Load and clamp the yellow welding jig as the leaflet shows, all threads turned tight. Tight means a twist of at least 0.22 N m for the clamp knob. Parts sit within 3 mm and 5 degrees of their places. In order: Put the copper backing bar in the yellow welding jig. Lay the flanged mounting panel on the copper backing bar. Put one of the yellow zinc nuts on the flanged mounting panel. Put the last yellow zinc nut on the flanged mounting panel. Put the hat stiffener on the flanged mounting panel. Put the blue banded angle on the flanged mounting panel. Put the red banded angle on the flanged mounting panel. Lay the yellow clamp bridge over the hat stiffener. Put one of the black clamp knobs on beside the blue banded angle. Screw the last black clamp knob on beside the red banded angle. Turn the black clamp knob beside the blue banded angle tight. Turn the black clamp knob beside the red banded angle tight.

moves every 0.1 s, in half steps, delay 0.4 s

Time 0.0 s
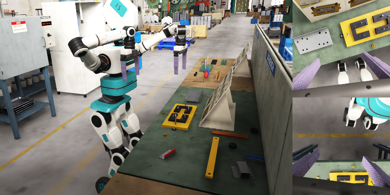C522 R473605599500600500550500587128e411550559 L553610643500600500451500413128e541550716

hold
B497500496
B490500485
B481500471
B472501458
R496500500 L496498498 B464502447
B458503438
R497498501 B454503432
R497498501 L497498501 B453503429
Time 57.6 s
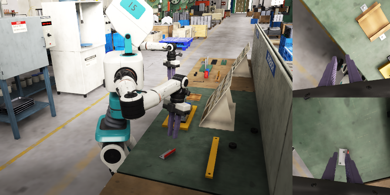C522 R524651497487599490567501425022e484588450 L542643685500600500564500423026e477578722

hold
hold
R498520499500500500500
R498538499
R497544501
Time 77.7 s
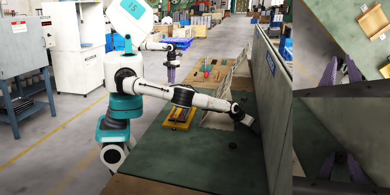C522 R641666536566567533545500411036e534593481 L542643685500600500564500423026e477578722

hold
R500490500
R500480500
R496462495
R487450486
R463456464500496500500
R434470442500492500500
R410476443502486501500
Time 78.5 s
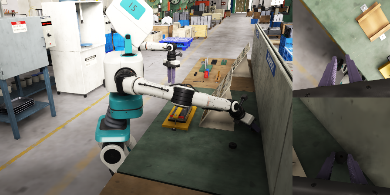C522 R640661536567567533545500411036e533591480 L542643686500600500564500423026e477578722

R393476458502482501500
R383476476500480500500e404494437
R379480492499478502500
R379482510501478503500
R379482526501478503500
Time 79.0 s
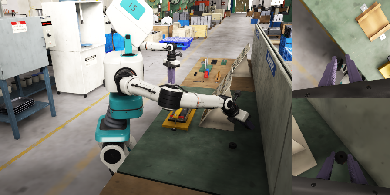C522 R621652523564566539553500415036e514588462 L542643685500600500564500423026e477578722

R387480546500476500500
R393480563500474500500
R403482580501472503500
R414486592501472503500
R432490606502474501500
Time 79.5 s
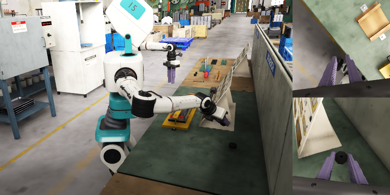C522 R588646528555567551568499427036e490589451 L542643685500600500564500423026e477578722

R447494615502474501500e567482520 Le500502500
R465496620500476500500
R480496621500478500500
R485500621500480500500
R489500621502480501500
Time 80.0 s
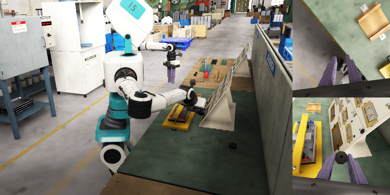C522 R568642551542567562583500444036e490589451 L542643685500600500564500423026e477578722

R489500621502482501500e598486580
R490498620501484498500e590486591
R492498621501486498500e580496595
R493500619502488501500e570502601
R493500610502492501500e556502598
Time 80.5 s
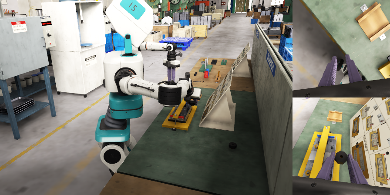C522 R563642588527567569593501464036e525583471 L542643685500600500564500423026e477578722

R494502596501496498500
R496506571
R500512546
R502510522
hold
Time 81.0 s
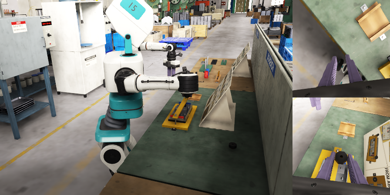C522 R561642619519567571596500473036e543582498 L542643686500600500564500423026e477578722

hold
hold
R501500498500502500500
R501504498500514500500
R500508500500526500500
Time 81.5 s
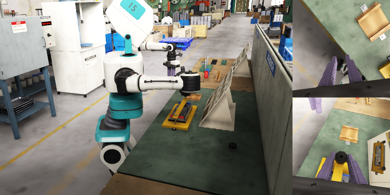C522 R561644626520567571596500473036e545585504 L542643685500600500564500423026e477578722

R500508500500532500500
R502506501500536500500
R502506501500538500500e509524543
R501506498500538500500
R501504498500538500500
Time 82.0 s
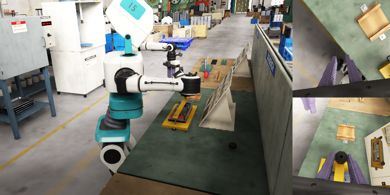C522 R561646625532567567591500457036e546590506 L542643686500600500564500423026e477578722

R500504500500538500500e507512558
R500502500500538500500
R498502499500536500500
R498502499500524500500
R498502499500508500500
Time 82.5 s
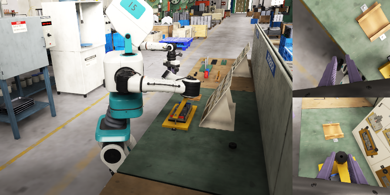C522 R561647625554567551569500427036e548595520 L542643686500600500564500423026e477578722

hold
hold
R497502501500500500510
hold
hold
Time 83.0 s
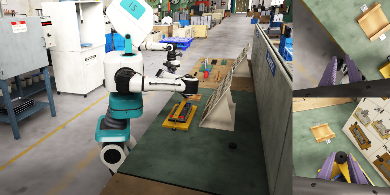C522 R562647625563567540554500416036e549597529 L542643685500600500564500423026e477578722

hold
R501498498
R501486498
R501468498
R501452498
R501446485497498501500
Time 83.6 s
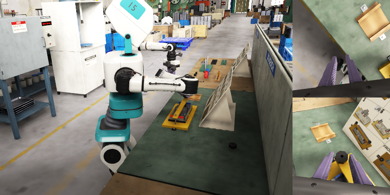C522 R561647625563567540554500416046e549597529 L542643686500600500564500423026e477578722

R504456446490492502500e500458445 Le500500500
R507470411483486502506e495458409
R507482390476482503500e485464392
R506488383471478503500e474464379
R507496381470474505500
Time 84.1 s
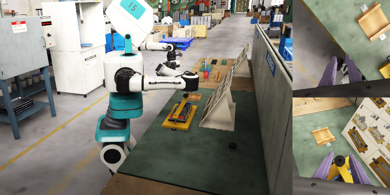C522 R561636622562568540555499417046e549589523 L542643686500600500564500423026e477578722

R507502381468472505500
R505504380468468505500
R505504380468466508500
R504506378468464508500
R506504378468464508500
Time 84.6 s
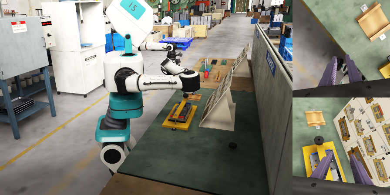C522 R563632591552578534571482432052e540582491 L542643686500600500564500423026e477578722

R506504378468462510500e434498437
R506506378468460513500e439498449
R508506379470458513500
R514510381473458513500
R527520385474456515500
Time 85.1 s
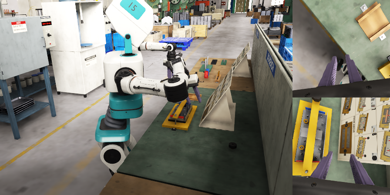C522 R564633557537590524590472467052e520581467 L542643685500600500564500423026e477578722

R540530392475456516500
R556538403478458515500
R568546416480460516500
R577554432483466514500e550504534
R584558445487472511500e553506540
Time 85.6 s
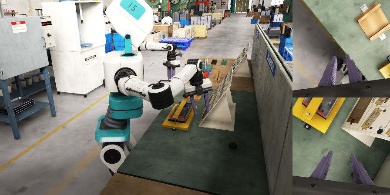C522 R568637525517598512597482513052e510584460 L542643685500600500564500423026e477578722

R584556459492482507500e553512544
R574552472494490503500e545516542
R559540479e534514534
R542526486e523506526
R521514495
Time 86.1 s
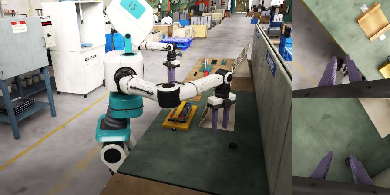C522 R588650505500600502589499546052e523586469 L542643685500600500564500423026e477577722

hold
hold
hold
R501520498500498500500
R501540498500496500500
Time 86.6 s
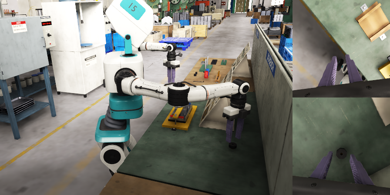C522 R599658501499600500588501548052e529588475 L542643686500600500564500423026e477578722

R498546499
R498542499500498500460
R500526500500498500460
R502510501501500498460
hold
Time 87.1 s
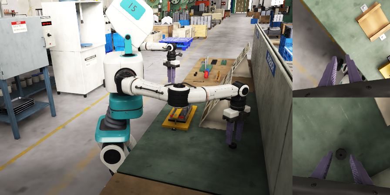C522 R599663500499600500587501550052e529591475 L542643685500600500564500423026e477578722

R498502499500500500463
hold
hold
hold
hold
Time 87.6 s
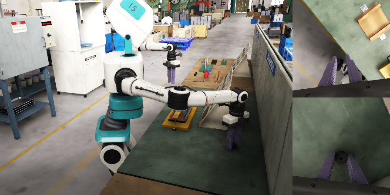C522 R599668501500600500587500550036e529592475 L542643686500600500564500423026e477578722

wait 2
R500492500
R497482501500498500500 L501500498500496500500
R490468510500488500500 L503494490500482500500
R476460523500474500500 L506486480500466500500
R458456541500454500500 L508486472500446500500e520478493
R441458555500436500500 L512492465500430500500e523474492
R432464563499426502500 L513494459500420500500e529474488
R425470569501424503500 L513496455500416500522e533476486
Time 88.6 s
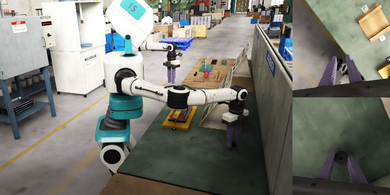C522 R597663502500600500583500556036e527590473 L543642684500600500571500430026e478577722

R421472571501424503500 L516498454498414499500e535476482
R421474571501424503500 L514498453498414499500e533474481
R422476574501424503500 L515498451500414500500
R422480574501422503500 L518500450500414500500
R422482574501422503500 L518500450498414499500
